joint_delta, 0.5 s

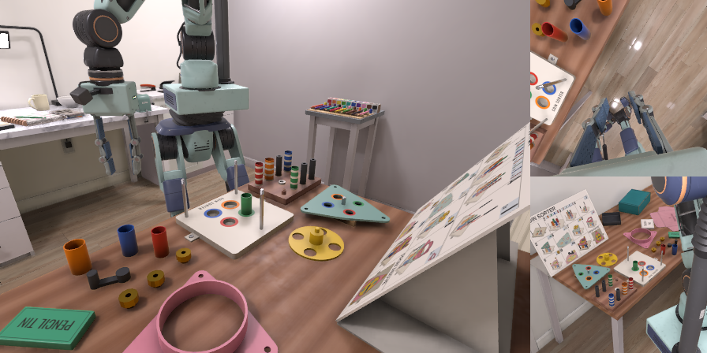R joints 12 42 -37 106 35 44 -45, 400 -310 901, 0 0 -100, -38 -92 1, 45. Torso joints 389. Base. Camera 1103 -332 1153, -79 45 -40, 49 87 2

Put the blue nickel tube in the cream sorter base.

R500501501500500500500500 B524437568
